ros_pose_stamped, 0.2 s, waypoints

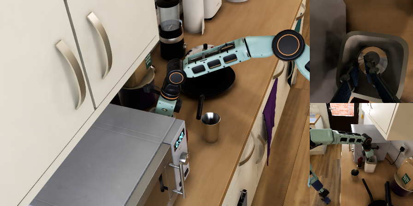R 486 534 102, 12 31 -94, 85 -52 -6, 16. Camera -575 802 1152, 74 -19 -64, -34 -93 -12
pose: {position: {x: 0.4865, y: 0.5344, z: 0.1020}, orientation: {x: -0.864, y: -0.476, z: -0.127, w: 0.107}}
gripper: {position: 0.0158}

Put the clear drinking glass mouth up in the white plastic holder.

pose: {position: {x: 0.4866, y: 0.5341, z: 0.1018}, orientation: {x: -0.864, y: -0.476, z: -0.128, w: 0.105}}
gripper: {position: 0.0221}
